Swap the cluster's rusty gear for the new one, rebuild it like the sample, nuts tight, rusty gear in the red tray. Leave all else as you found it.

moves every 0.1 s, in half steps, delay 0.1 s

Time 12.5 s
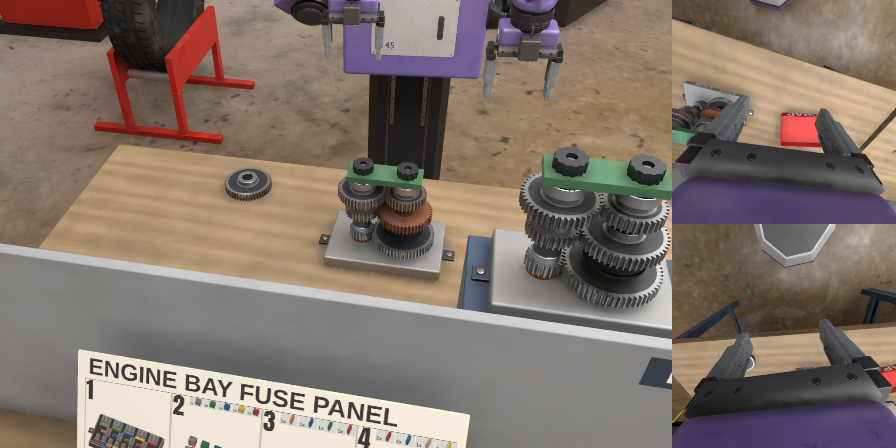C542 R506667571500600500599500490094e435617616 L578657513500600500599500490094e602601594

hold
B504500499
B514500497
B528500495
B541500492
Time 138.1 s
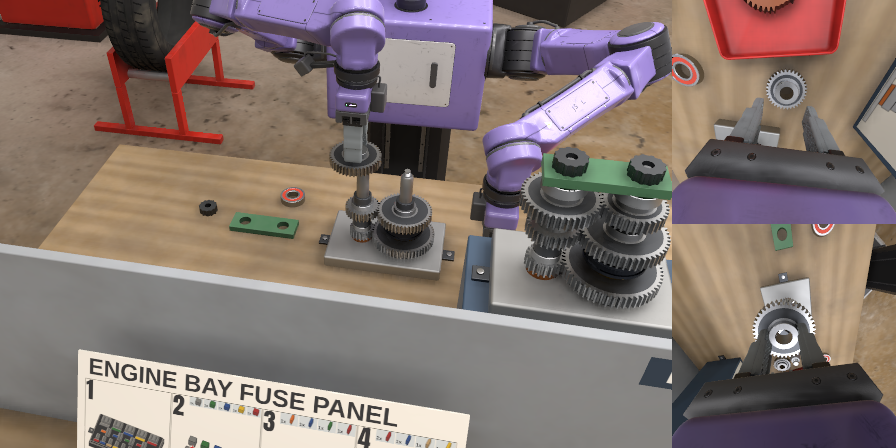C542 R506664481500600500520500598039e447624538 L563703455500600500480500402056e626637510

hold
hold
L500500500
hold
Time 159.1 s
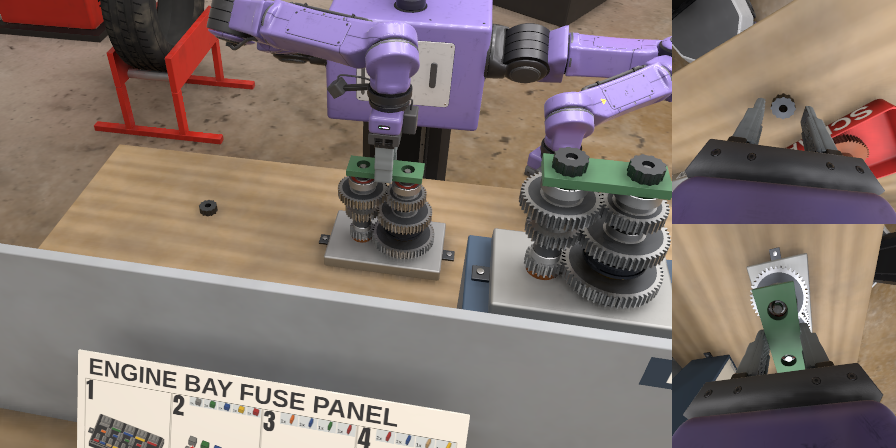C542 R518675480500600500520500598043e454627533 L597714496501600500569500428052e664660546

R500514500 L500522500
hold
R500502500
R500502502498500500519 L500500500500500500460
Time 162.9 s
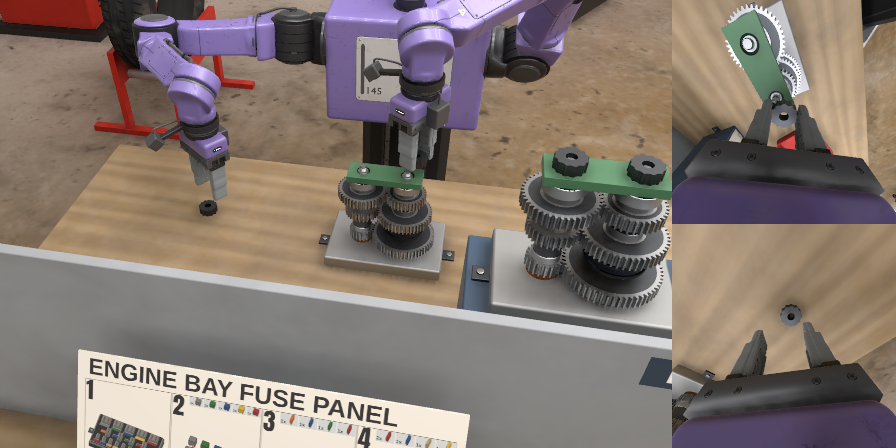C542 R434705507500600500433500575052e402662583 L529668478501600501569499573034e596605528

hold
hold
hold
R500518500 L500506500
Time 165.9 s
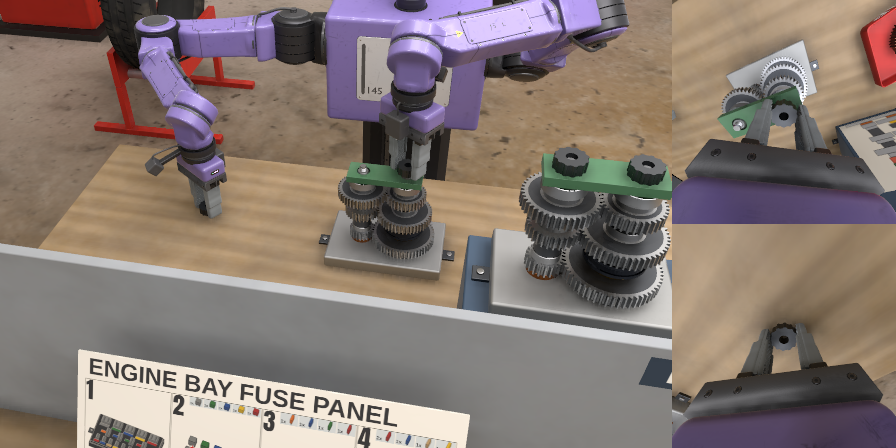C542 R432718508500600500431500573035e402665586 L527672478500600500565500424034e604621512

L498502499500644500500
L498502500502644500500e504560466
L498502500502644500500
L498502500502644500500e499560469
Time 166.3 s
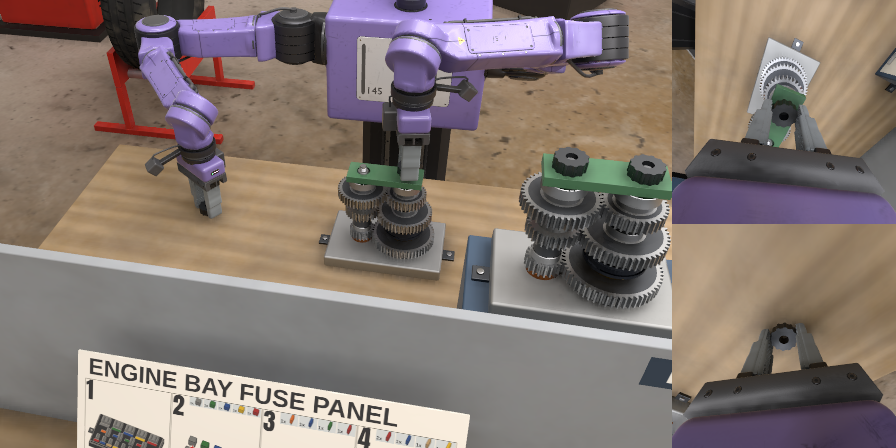C542 R432718508500600500431500573035e402665586 L527672478501600500491500400034e605629507

L498502500502644501500
L498502500502644501500e493562473
L498502500502644500500
L498502500502644500500
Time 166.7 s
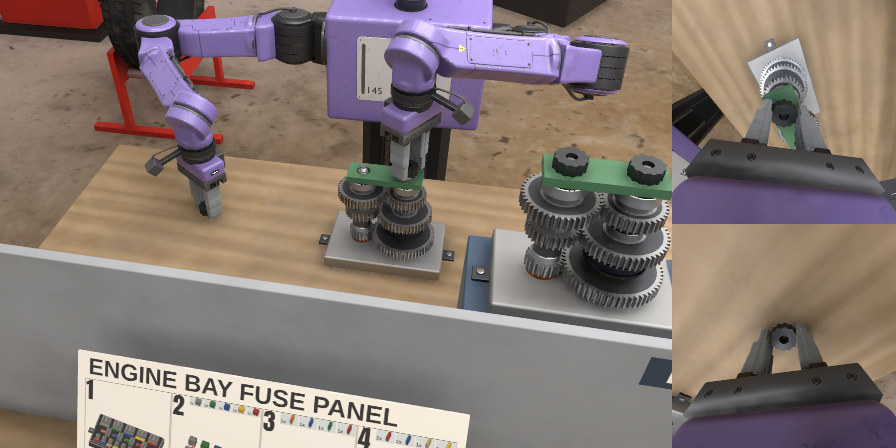C542 R432718508500600500431500573035e402664586 L527672478500600499423500436034e605638502

L498502500502644500500
L498502500502644500500e491532490
L500502500502646500500e495518495
L500502500502646500500e498506499
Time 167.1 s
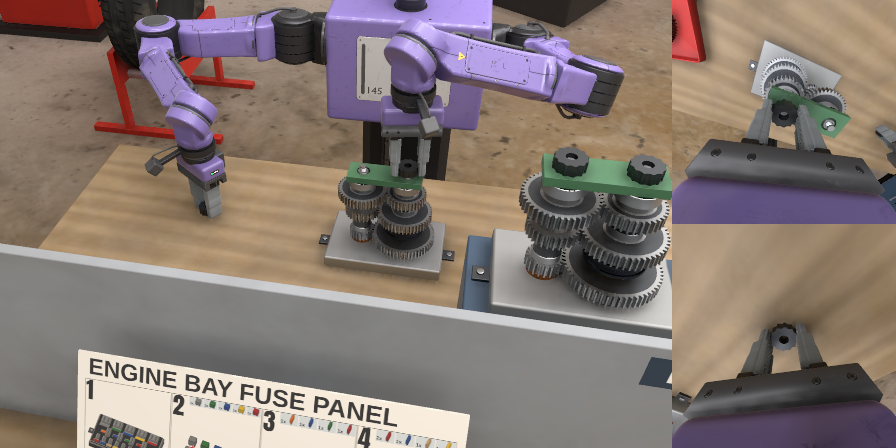C542 R432718508500600500431500573035e402665586 L527672478500600500400500510034e603646500

L500502500502644500500e500502500
L500502500500636500510e500498500
L500502500500600500500
hold
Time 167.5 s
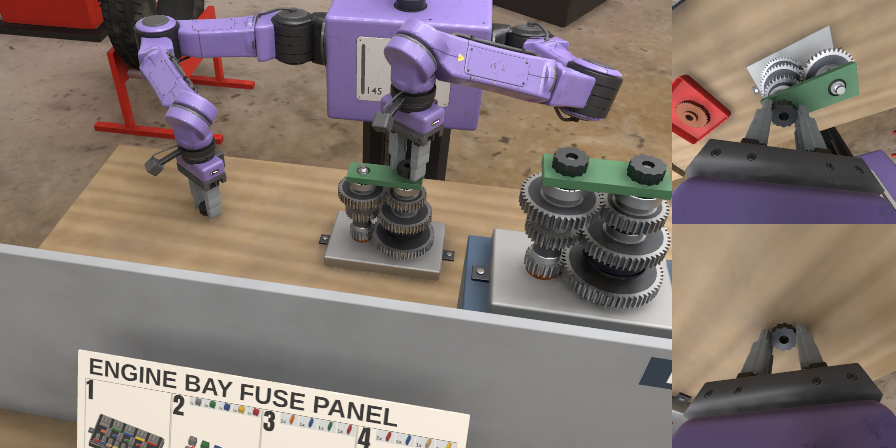C542 R432718508500600500431500573035e402665586 L527673478500600500437500578043e603647499

hold
L500500502500500500500
L500500502500456500500
L500500500500410500500
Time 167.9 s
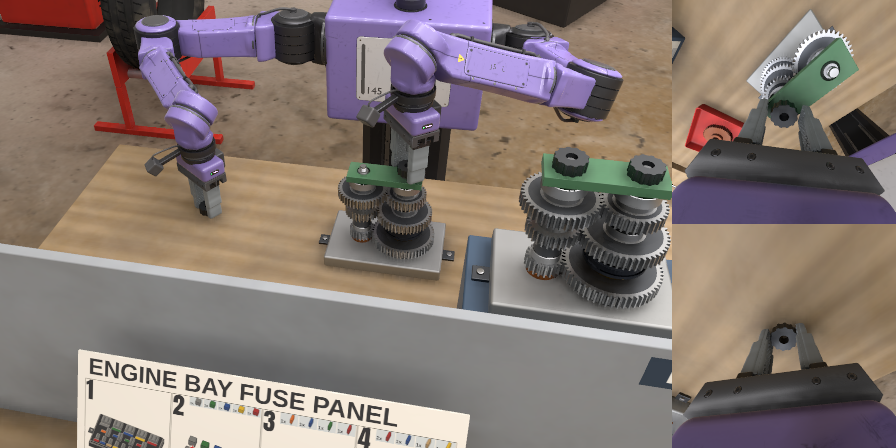C542 R432718508500600500431500573035e402665586 L527673478500600500456500590044e603646499

L500498500500376500500
L500498500500360500500e510442522
L502498500500354500500
L502500500500352500500e506446525
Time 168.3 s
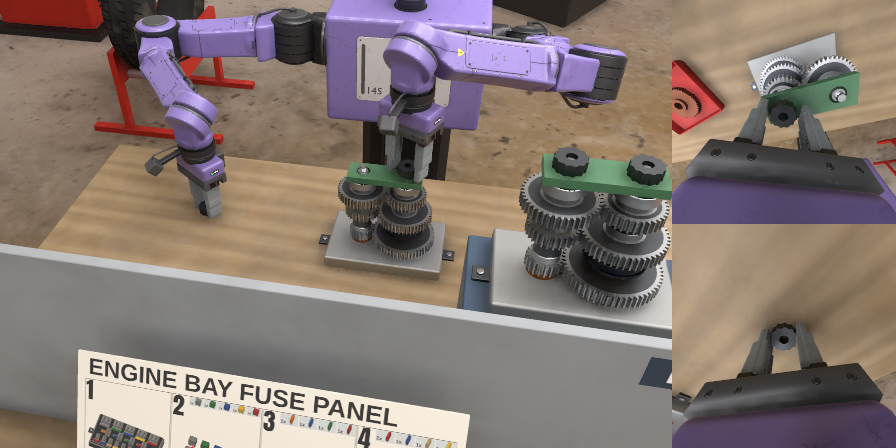C542 R432718508500600500431500573035e402665586 L527673478500600500415500553044e604639502

L502498500500352500500
L500498500500352500500
L500498498500352500500e497446532
L500498500498352500500
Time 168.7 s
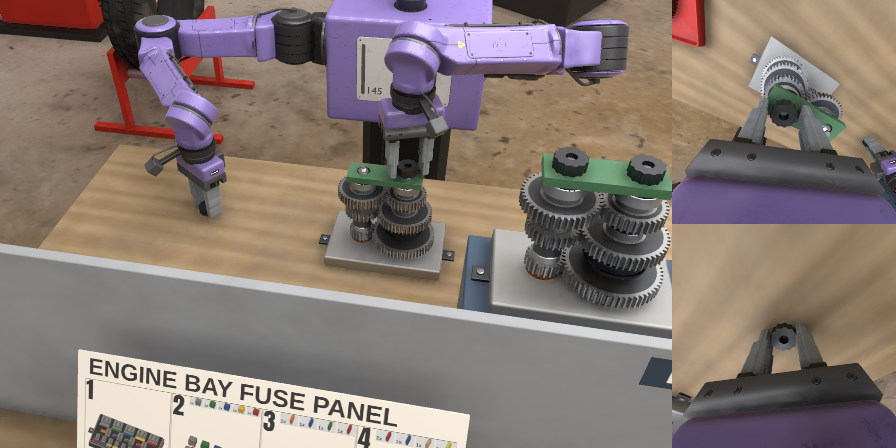C542 R432718508500600500431500573035e402665586 L527673478500600500406500465044e605628508

L500500500498352500500
L500500500500352500500e488448536
L502498500500352500500
L501498498500352500500e481452540
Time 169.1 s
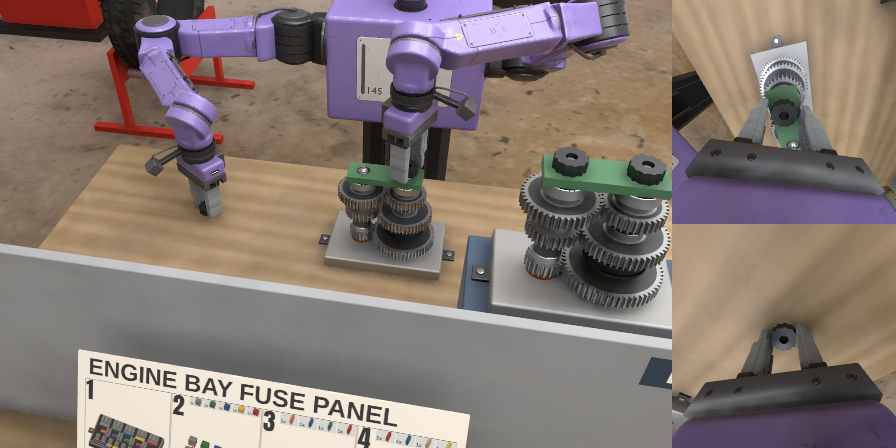C542 R432718508500600500431500573035e402665586 L527673478500600500462500407044e603619513

L502498500500352500500
L500500500500352500500e473454543
L500498500500352500500
L500498500500352500500
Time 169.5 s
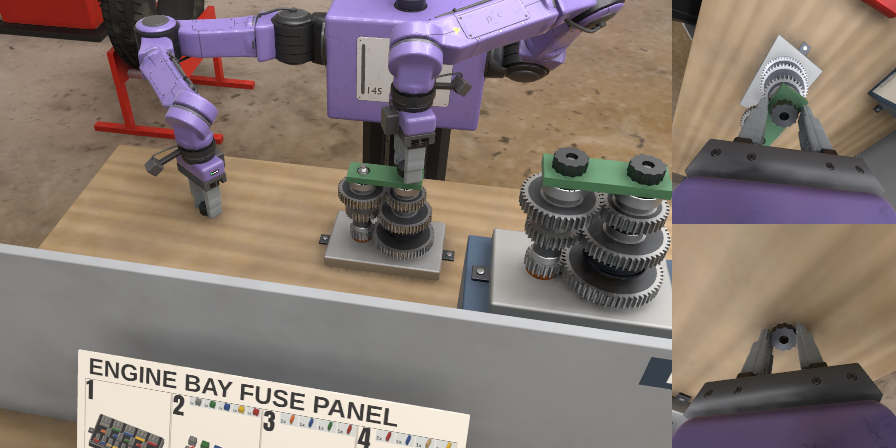C542 R432718508500600500431500573035e402665586 L527673478500600500533500405044e600613519

L500498500500352500500e462460548
L500498500500352500500
L500500500500352500500
L501500498500352500500e455470550
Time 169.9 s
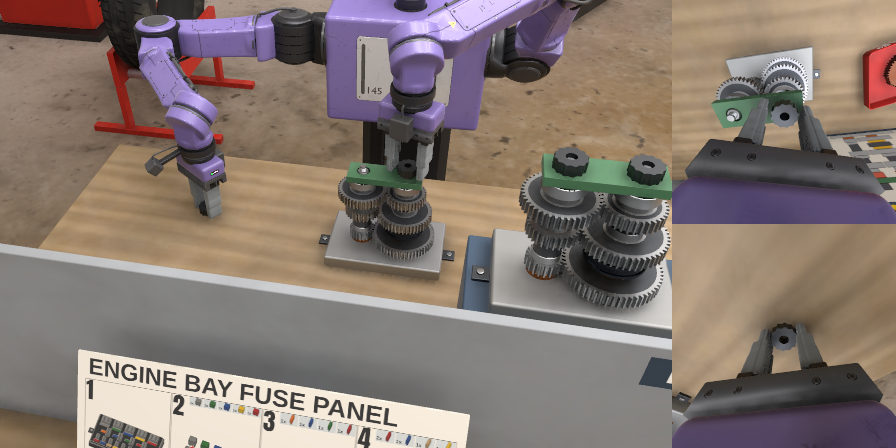C542 R432718508500600500431500573035e402665586 L527673478500600500595500469044e592605529

L501498498500352498500
L501498498500352498500
L500498500498352500500e448484550
L500498500498358500500
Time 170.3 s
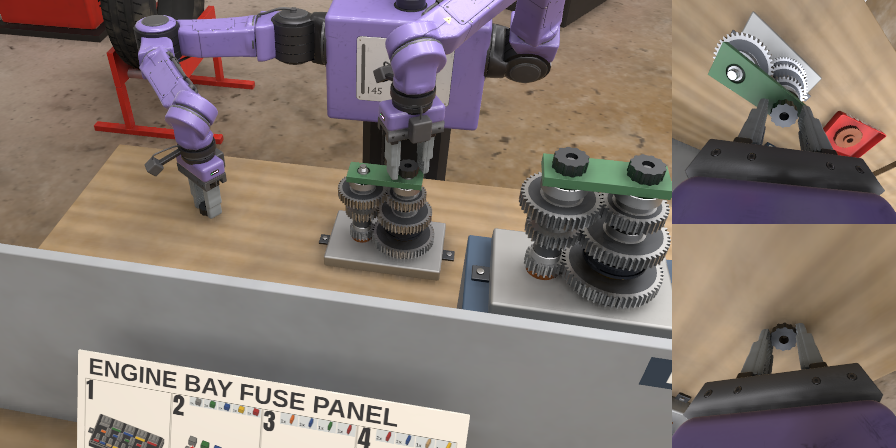C542 R432718508500600500431500573035e402665586 L527673478500600501592499540044e586602535

L500500500498396500500
hold
hold
L502500500500494500460
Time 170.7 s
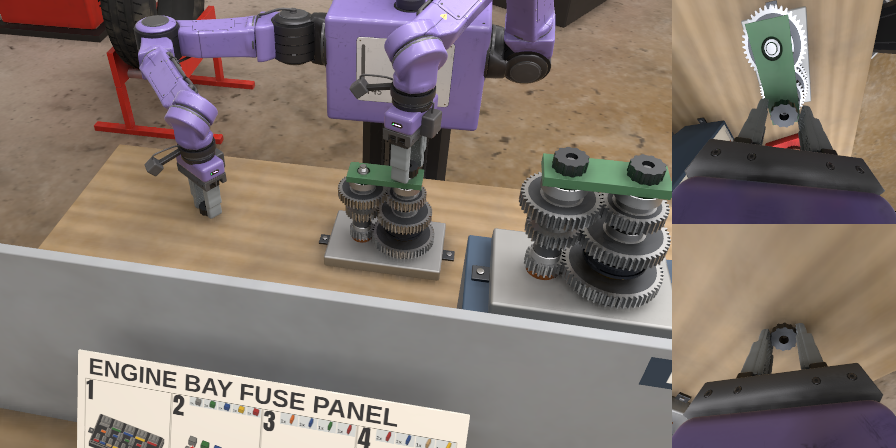C542 R432718508500600500431500573035e402665586 L527673478500600500550500586044e580601541

L500500500500498500460
L500500500500500500465
hold
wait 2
L500500500500546500500
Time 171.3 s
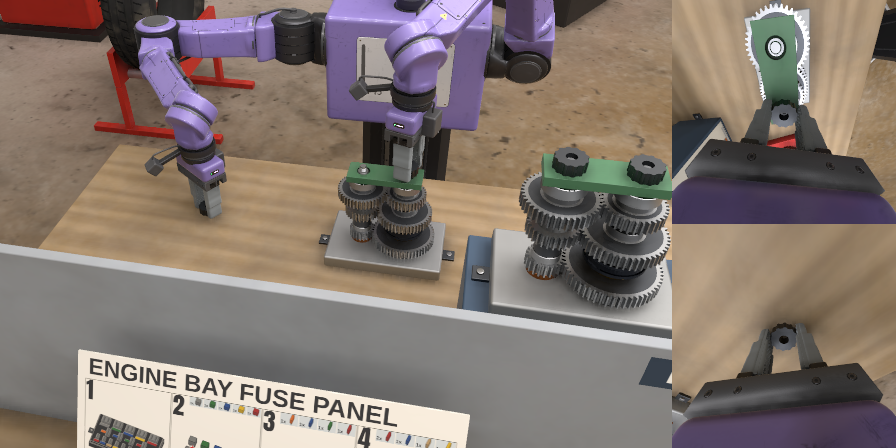C542 R432718508500600500431500573035e402665586 L527673478500600500548500588035e579601541

L500500500500592500500
L500500500500628500500e551510455
L500500500500642500500
L500500500502646500500
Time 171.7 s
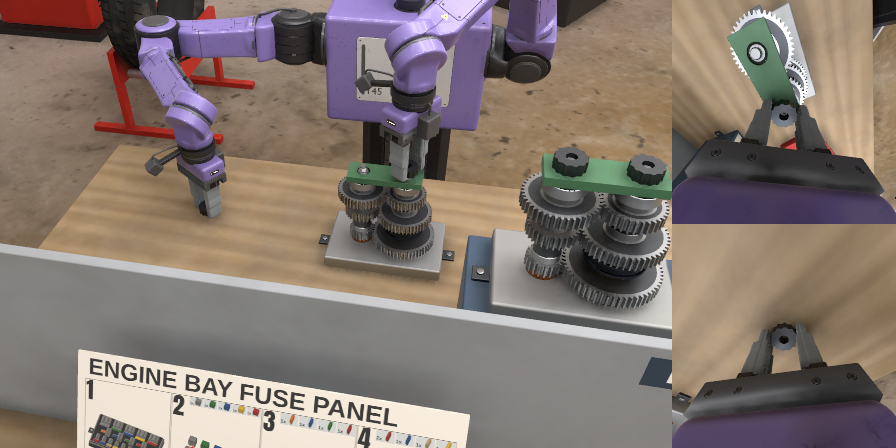C542 R432718508500600500431500573035e402665586 L527673478500600500577500564035e583601538

L500500500502648500500
L500500500502648500500e550532445
L500500500502648500500
L500500500502648500500
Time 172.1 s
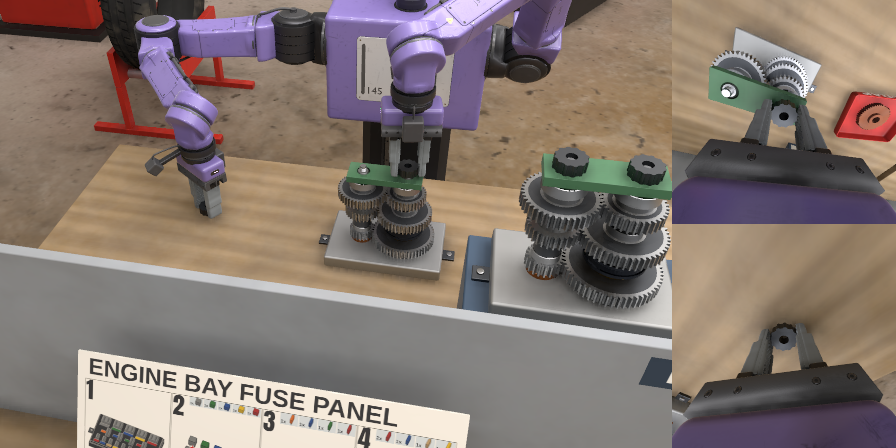C542 R432718508500600500431500573035e402665586 L527673478500600500599500488035e592604530

L500500500502648500500e541542447
L500500500500648502500
L500500500500648502500
L500500500500648502500e529550452
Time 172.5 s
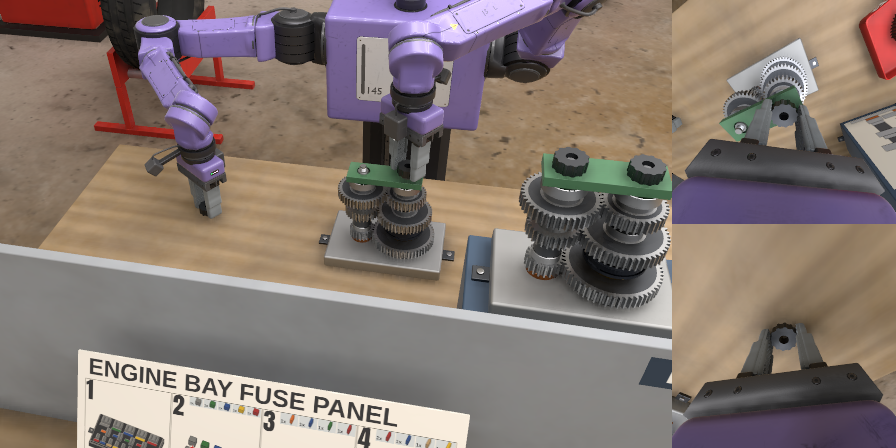C542 R432718508500600500431500573035e402665586 L527673478501600500558499419035e598611521

L498500500502648500500
L498500500502648500500e522556454
L498500500502648500500
L498500500502648501500
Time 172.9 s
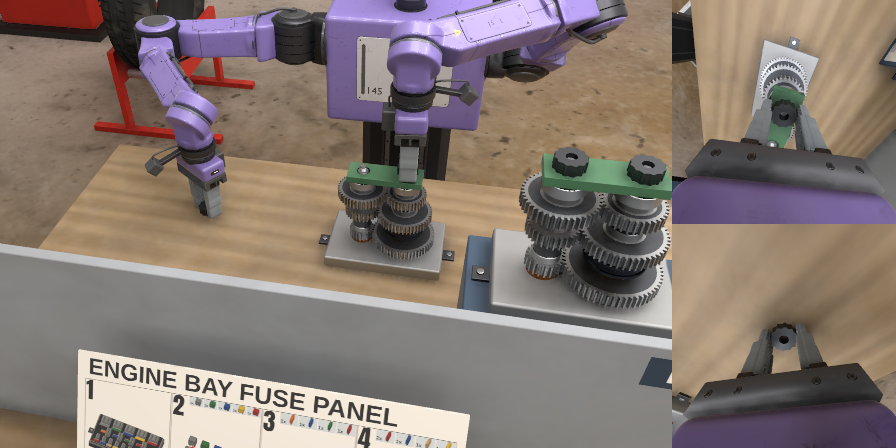C542 R432718508500600500431500573035e402665586 L527673478501600500480500402035e603618514

L500500500502648501500e511556462
L500500500502648501500
L500500500502648500500e504560466
L500500500500648500500
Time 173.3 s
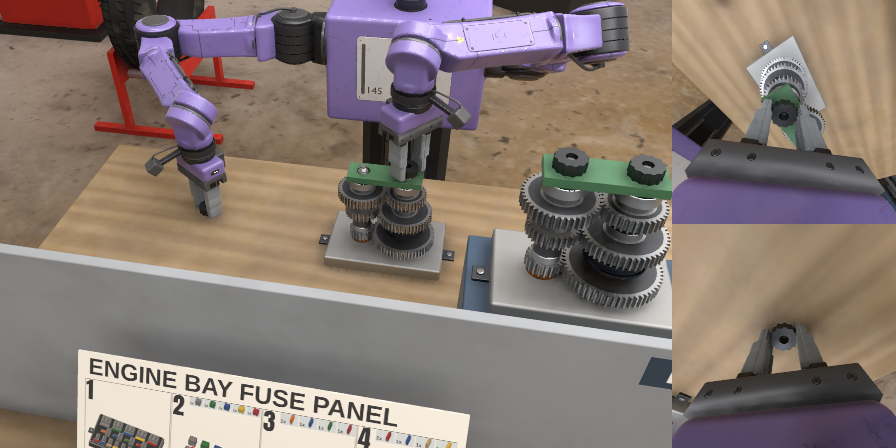C542 R432718508500600500431500573035e402665586 L527673478500600500415500448035e605627508

L500500500500648500500
L500500500500648500500e495560472
L500500500500648500500
L500500500500648500500
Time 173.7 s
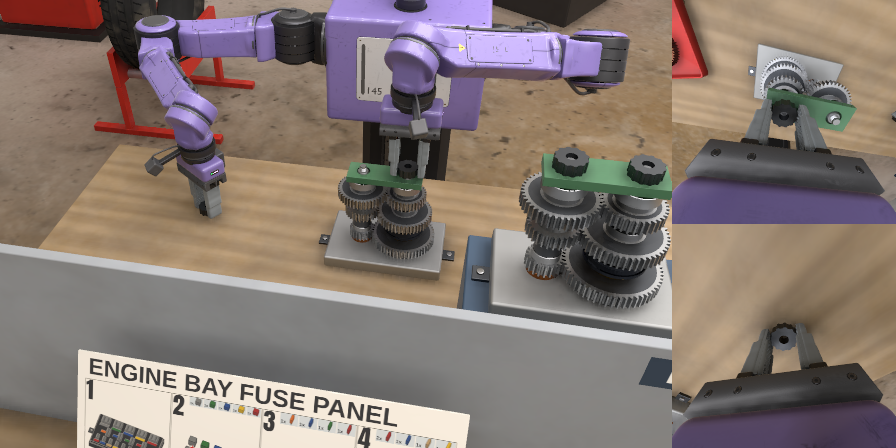C542 R432718508500600500431500573035e402665586 L527673478500600500404500527035e605636503

L500500500500640500510e487556479
L500500500500602500509
L500500500500558500500
hold
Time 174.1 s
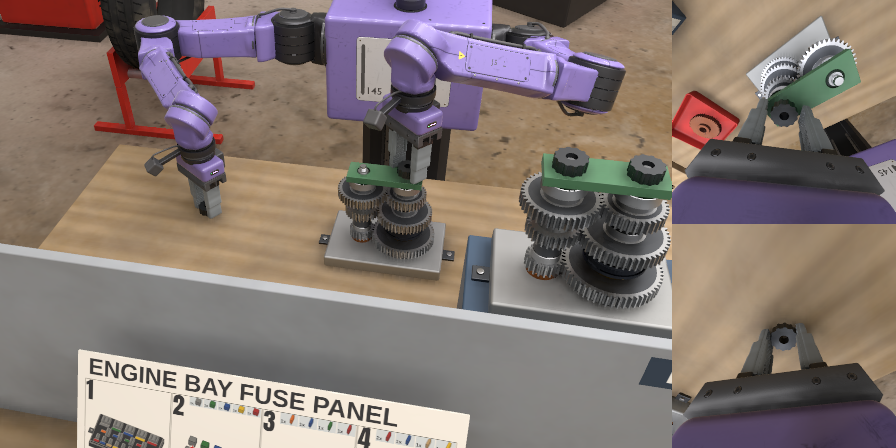C542 R432718508500600500431500573035e402665586 L527673478500600500449500586044e604645500

L499500502502500500500
L500500502502456500500
L500500500500410500500e507466511
L500500500500376500500
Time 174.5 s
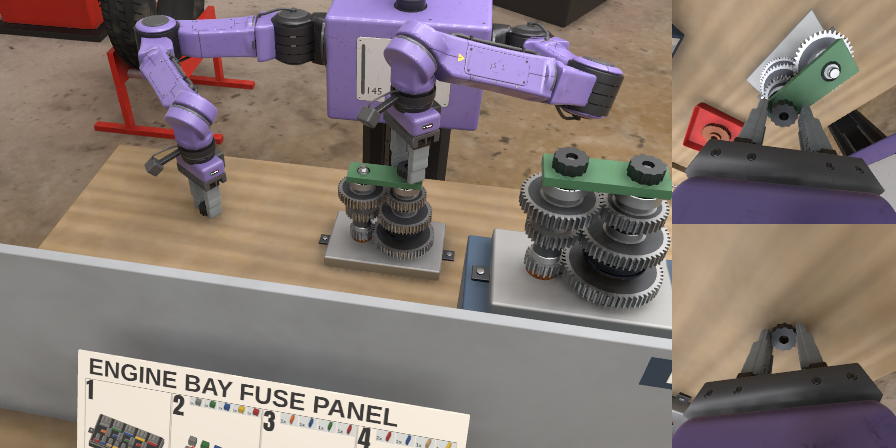C542 R432718508500600500431500573035e402665586 L527673478500600500447500585044e604644500

L500500500500360500500
L500498500500354500500e508444525
L502498500498352500500
L502498500498352500500
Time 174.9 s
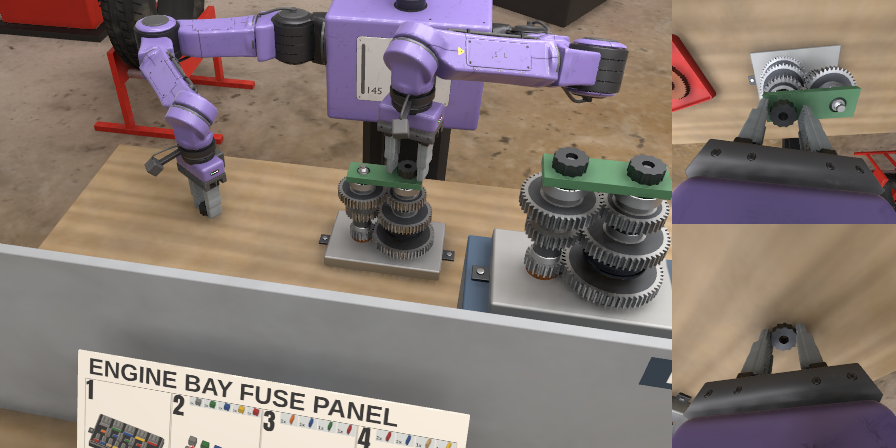C542 R432718508500600500431500573035e402665586 L527673478500600500406500535044e605637503

L502498500500352500500e501444529
L500498500500352500500
L500500500500352500500e493448531
L500500500500352500500
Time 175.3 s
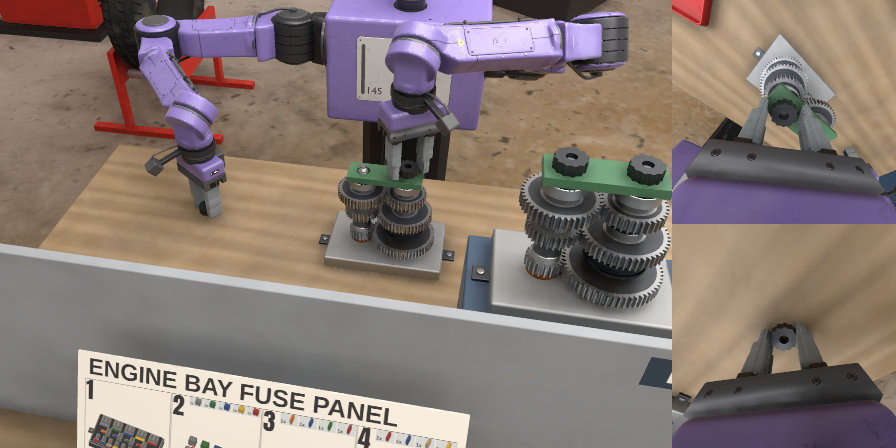C542 R432718508500600500431500573035e402664586 L527673478500600500411500455044e605628508

L500500500500352500500
L500498498500352500500e483448539
L500498498500352500500
L500498500500352500500e477454543
